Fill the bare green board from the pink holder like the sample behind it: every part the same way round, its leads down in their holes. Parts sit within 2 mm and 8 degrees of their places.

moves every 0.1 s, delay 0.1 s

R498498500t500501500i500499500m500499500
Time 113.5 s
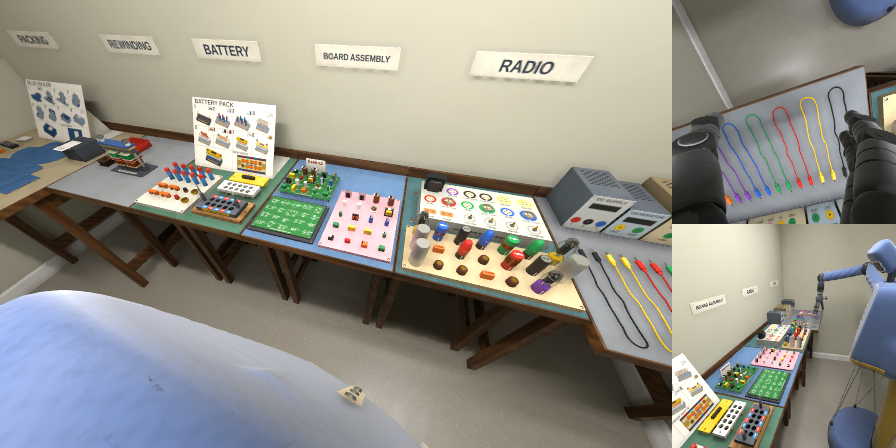C547 R709610277500600500423500563152t500408677i515590678m485590678e673503176 E539547

R496497501t500509500i500491500m500491500
R494494502t500512500i500488500m500488500
R486488505t500511499i500489499m500489499
R474480510t500508499i500490499m500490499
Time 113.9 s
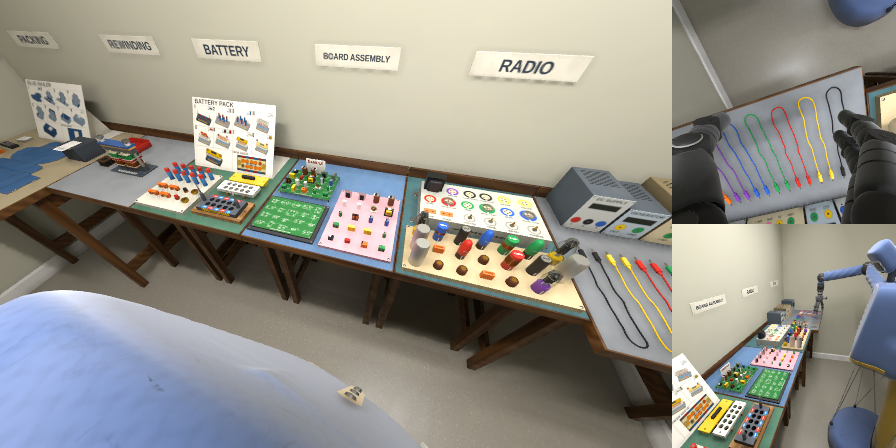C547 R706608278500600500423500563136t500420677i515578678m485578678e672502176 E539547

R465476514t500507500i500489500m500489500
R462475516t500506500i500488500m500488500e496487509
R460478517t500506500i500488500m500488500e496487511
R460483517t500507500i500488500m500488500e496488512
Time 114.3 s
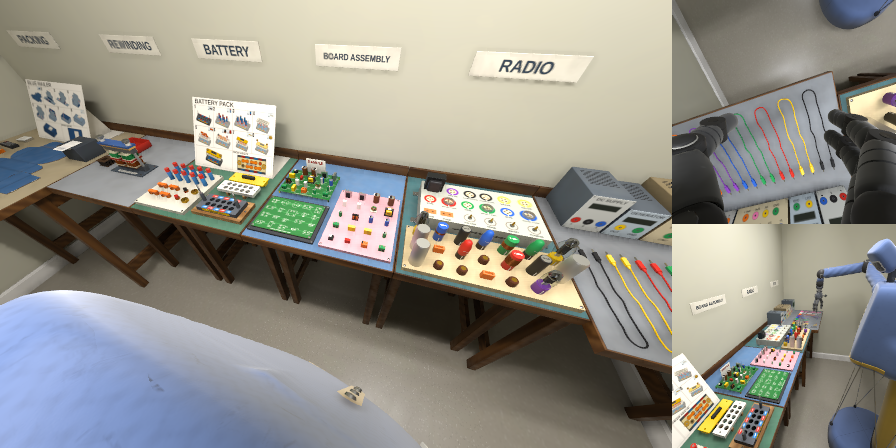C547 R691598285501600500423500563113t500428677i515564678m485564678e671496179 E539547

R459490516t500508500i500488500m500488500e498492513
R460493517t500508500i500488500m500488500e499494514
R460496517t500509500i500488500m500488500e499495515
R459498517t500509500i500488500m500488500e499496516
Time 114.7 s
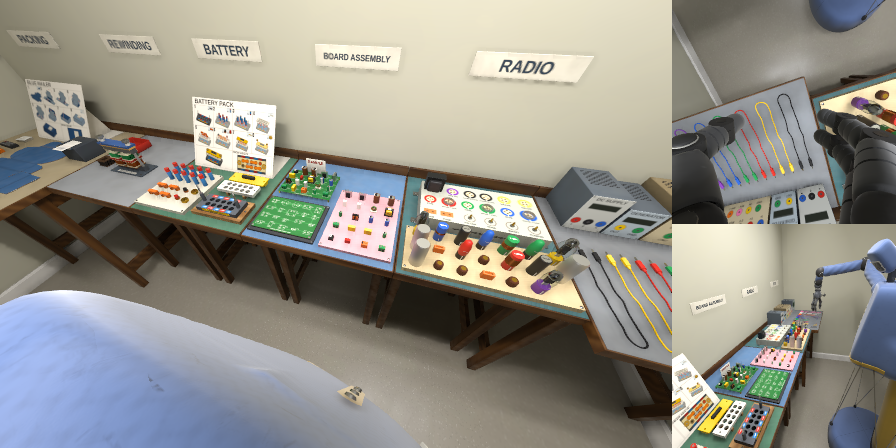C547 R674595292501600500423500563089t500438677i515550678m485550678e669492185 E539547

R459499516t500510500i500488500m500488500e499496517
R460499516t500510500i500488500m500488500e499496518
R462498515t500510500i500488500m500488500e499496518
R465498514t500512500i500488500m500488500e499496517
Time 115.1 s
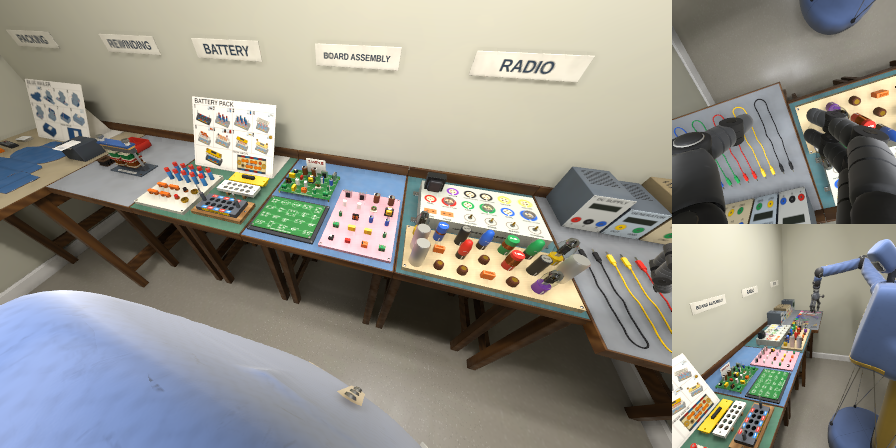C547 R657595299501600500423501563063t500450677i515535678m485535678e668488194 E539547

R471498512t500512500i500489500m500489500
R478499508t500512500i500495500m500495500
R486499505t500512500i500496500m500496500
R493499503t500512500
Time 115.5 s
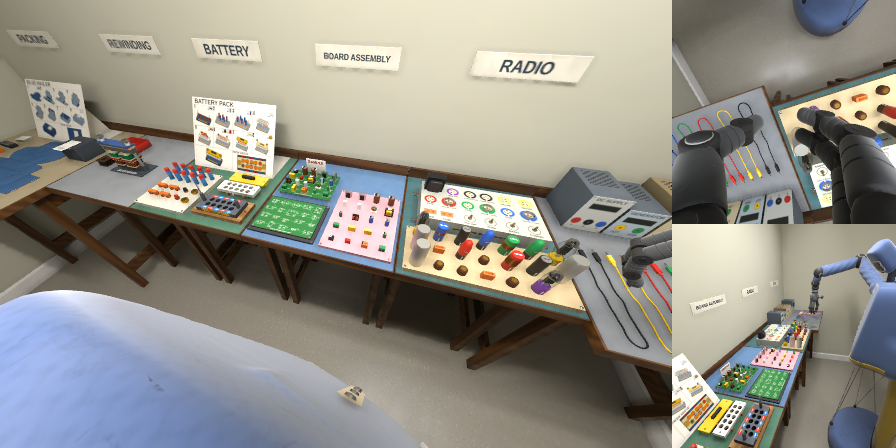C547 R647596303500600500423500563039t500465677i515526678m485526678e668487199 E539547

R497498501t500503499i500496499m500496499
R498498500t500509497i500491498m500491498
Rt500503499i500498499m500498499
Rt500509498i500496499m500496499
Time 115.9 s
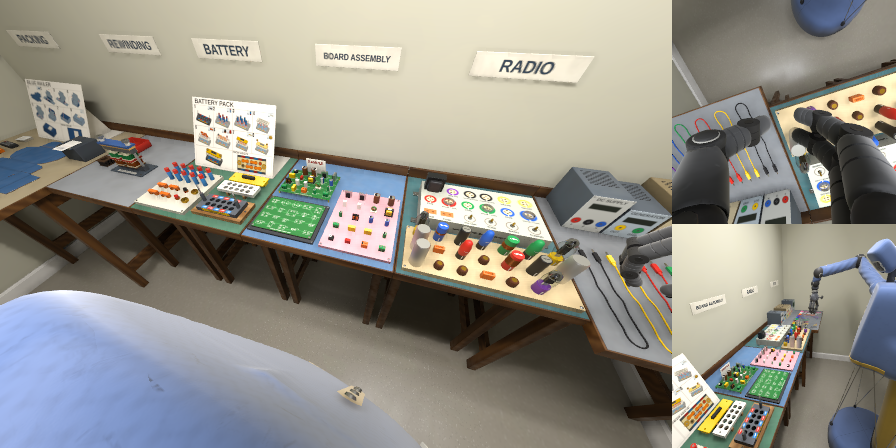C547 R647595303500600500423500563023t500474675i515520677m485520677e668487199 E539547

Rt500500501i500505501m500505501
hold
Rt500497502
R497497499
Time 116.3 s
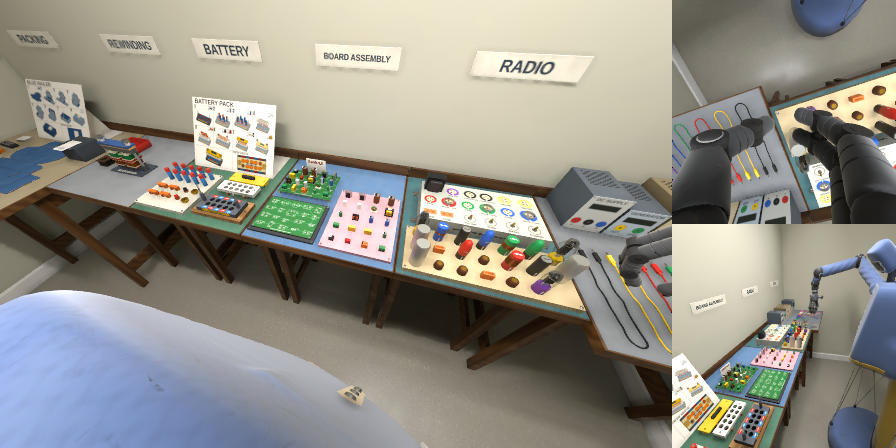C547 R647595303500600500423500563027t500475676i515524678m485524678e668487199 E539547

hold
R498498500
hold
hold
B500500501
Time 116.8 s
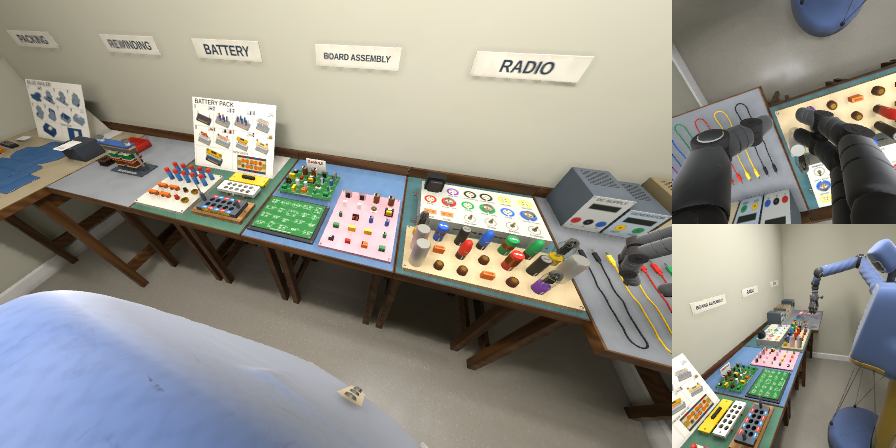C547 R647595303500600500423500563028t500474677i515524678m485524678e668487199 E539547

B501499506
B501497516
B502496527
B503494537
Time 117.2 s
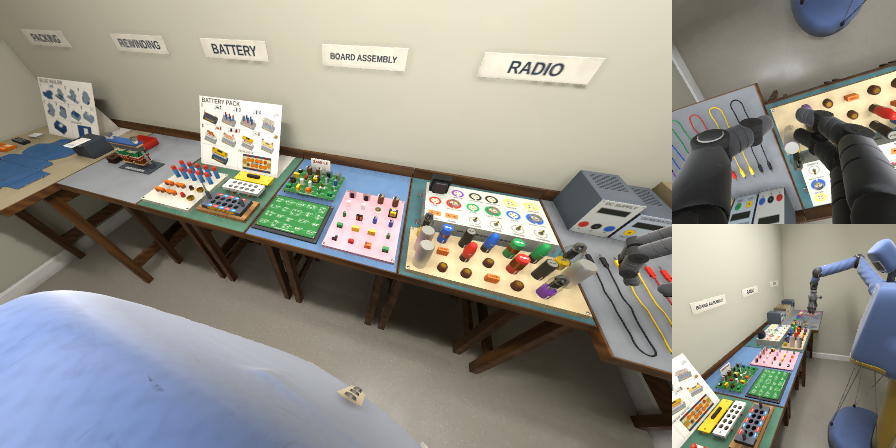C547 R647595304500600500423500563028t500474677i515524678m485524678e668487200 E539547

B505492546
B506491555
B506490563
B506490568
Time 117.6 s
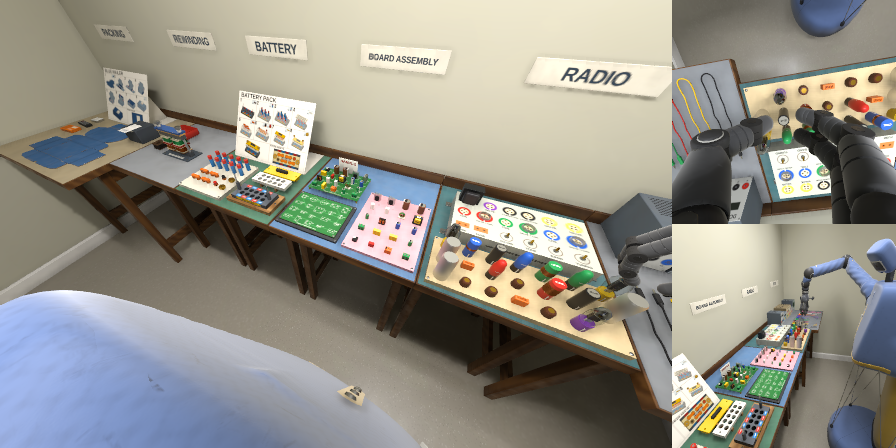C547 R647595304500600500423500563028t500474677i515524678m485524678e668487200 E539547

B507489573
B508488577
B508488578
B508488579
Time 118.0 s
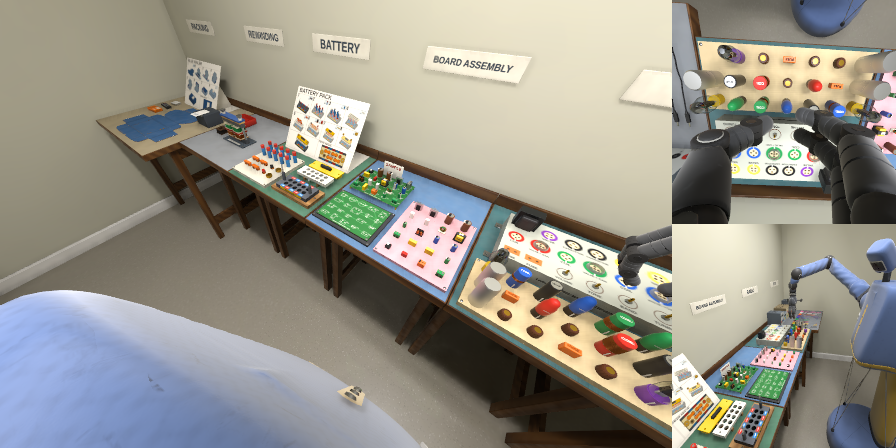C547 R647595304500600500423500563028t500474677i515524678m485524678e668487200 E539547

B507488576
B507488575
B507489570
B506490564
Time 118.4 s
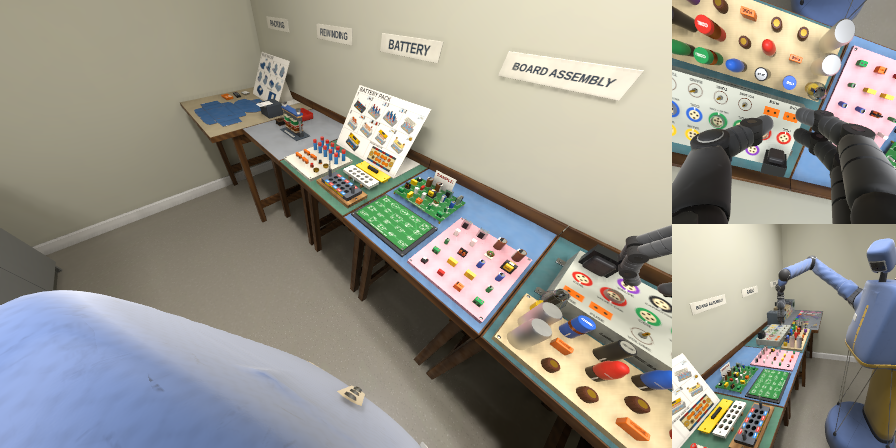C547 R646595303500600500423500563028t500474677i515524678m485524678e667487199 E539547

B505491557
B505492549
B504494540
B502496529
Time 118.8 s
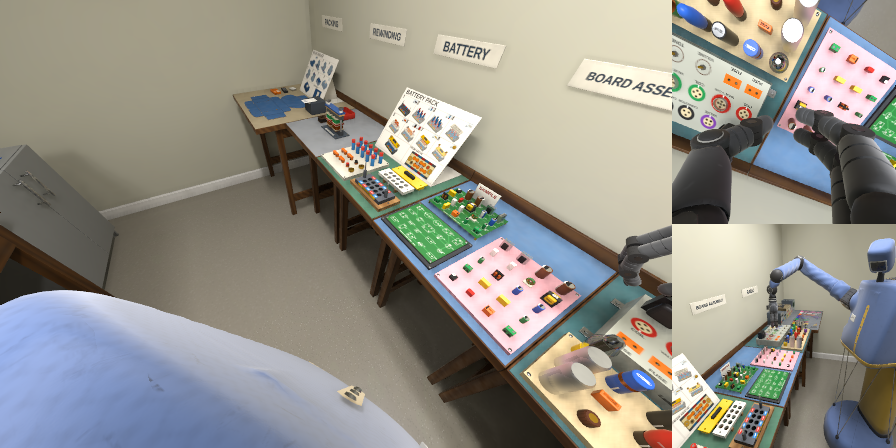C547 R646595303500600500423500563028t500474677i515524678m485524678e667487199 E539547

B501497519
hold
hold
hold
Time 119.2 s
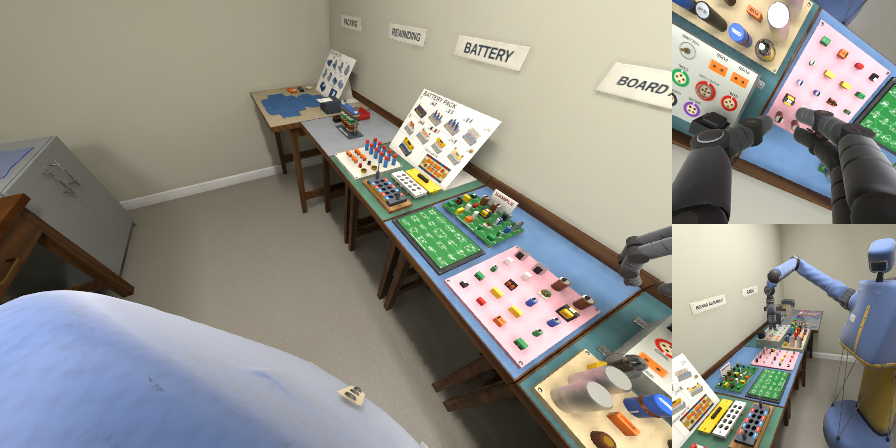C547 R646595303500600500423500563028t500474677i515524678m485524678e668487199 E539547

hold
E499500
E484499
E456496
E422494
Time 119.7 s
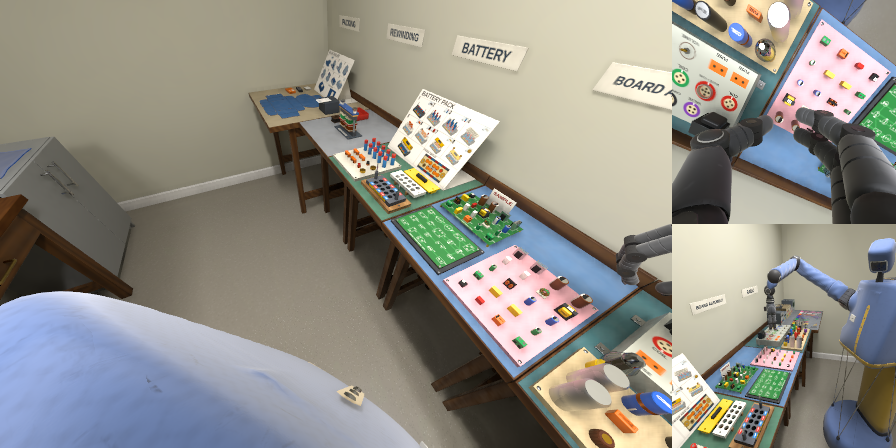C547 R644595308500600500420500561028t500474677i515524678m485524678e669487205 E537546

E393491
E377490
E378490
E397492
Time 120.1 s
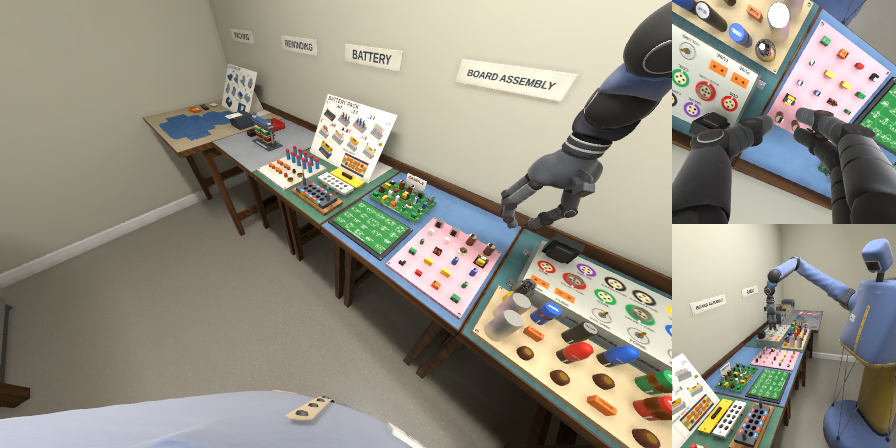C545 R595596364500600500402500520028t500474677i515524678m485524678e663488282 E511544

E429495
hold
hold
hold
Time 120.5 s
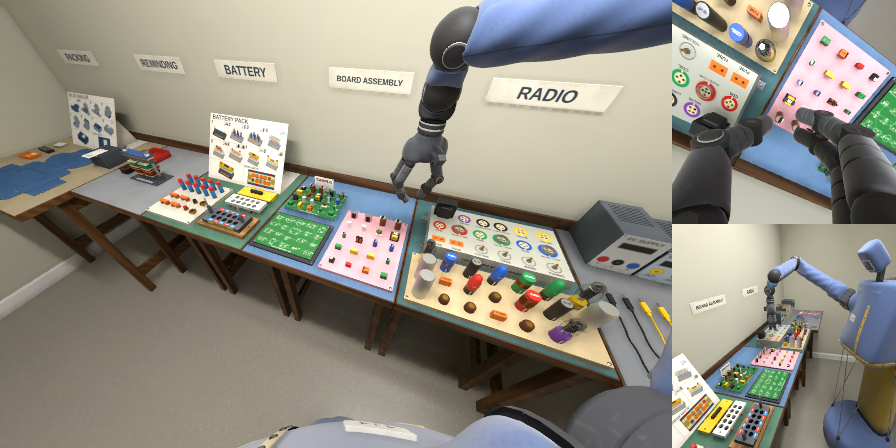C544 R551596387500600500401500489028t500474677i515524678m485524678e640488329 E493543

hold
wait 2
Rt500501500
R499497500500499500500t500502499i500499500m500499500
R500496502500496500500t500505498i500497499m500497499
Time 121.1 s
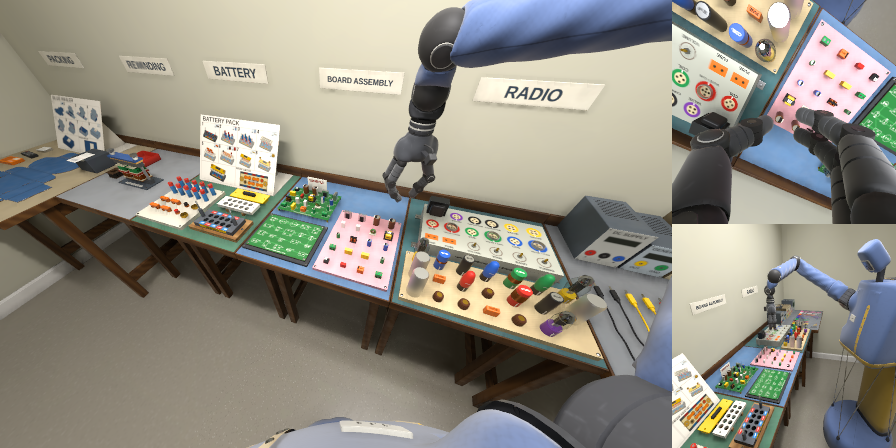C544 R549596388500600500401500488027t500475676i515524678m485524678e638488331 E493543

R500495507500491500500t500501500i500499500m500499500
R500495512500486500500t500503500i500498500m500498500
R500498515500483500500t500498501i500501501m500501501
R501502517500481499500
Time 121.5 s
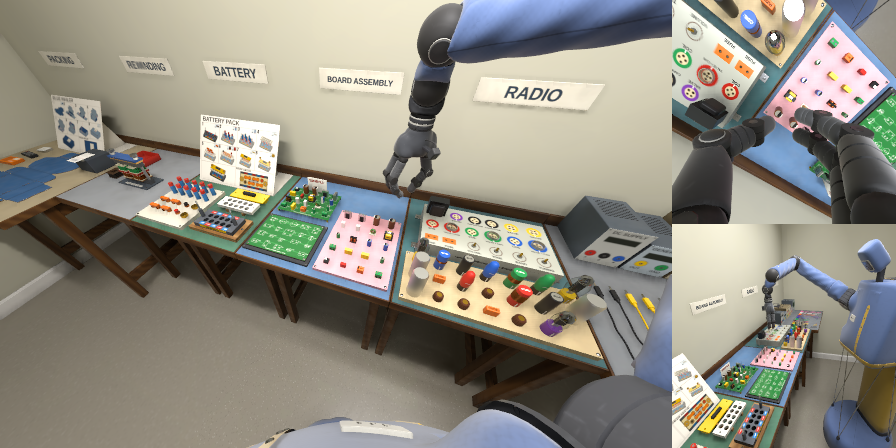C544 R550595393500600499405499469023t500478676i515523678m485523678e637487332 E493543

R501509517501481499500e492501508
R500518516501481500500e494506509
R501529513501484500500e497514512
R501539511501487500500e497519515
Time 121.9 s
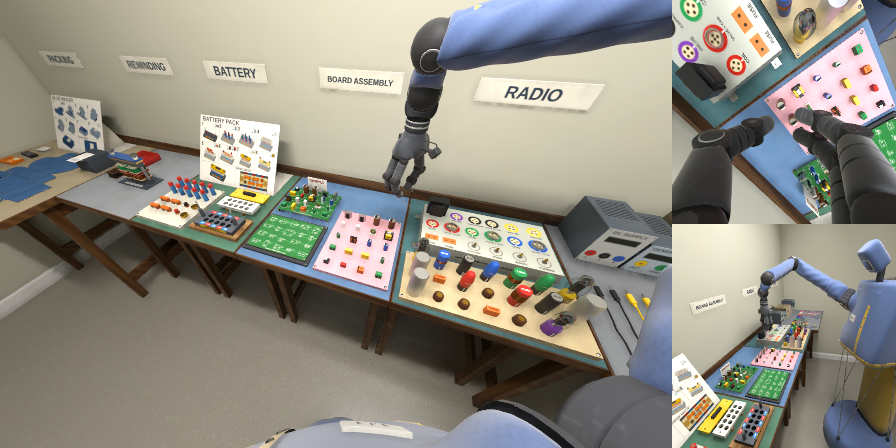C544 R551603401500600500417500444025t500476676i515523678m485523678e633489336 E493543

R500542507501491500500e498521515
R500542504501494500500e499523514
R499537501e500521512
R499530499e502520510
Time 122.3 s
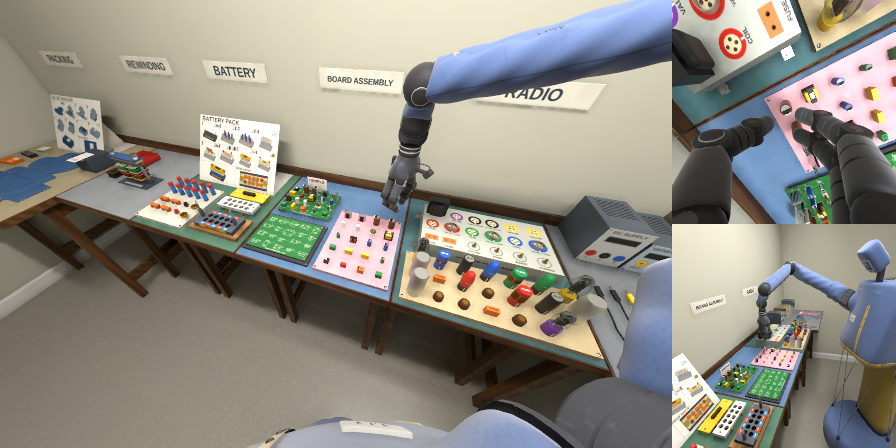C544 R551622403500600500423500436025t500476676i515523678m485523678e632497342 E493543

R499523498e506524508
R500516498500500500500e508526507
R500508498e506519504
R499502499
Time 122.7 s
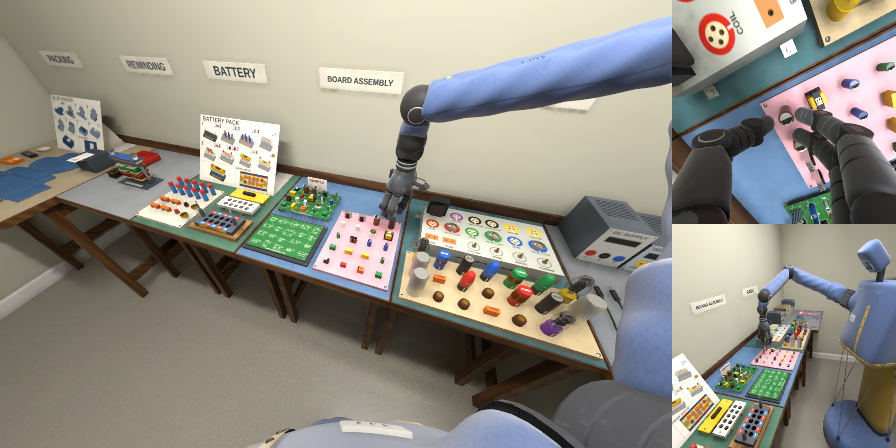C544 R551630403500600500423500436025t500476676i515523678m485523678e634506345 E493543

hold
R499498499
hold
hold
hold
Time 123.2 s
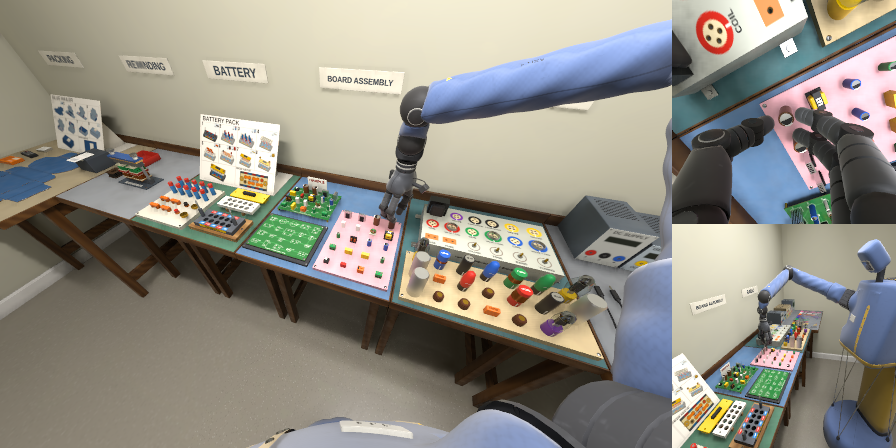C544 R551630403500600500423500436025t500476676i515523678m485523678e634506345 E493543

R498500499
R497503500500499500500
R497507500
R497511500
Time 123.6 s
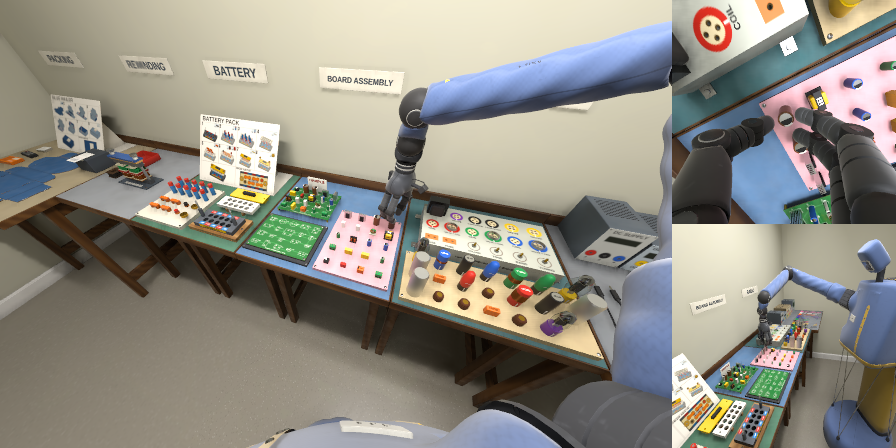C544 R550632404500600500424500435025t500476676i515523678m485523678e633507346 E493543

R498513499
R499513499
R499508499
R499503499
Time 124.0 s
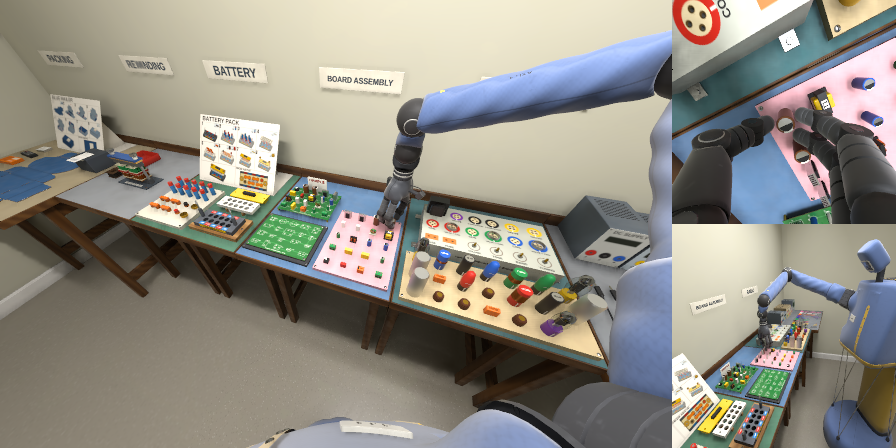C544 R550638404500600500424500435025t500476676i515523678m485523678e633510348 E493543

hold
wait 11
Rt500504500i500495500m500495500
R499497498
Rt500505500i500495500m500495500
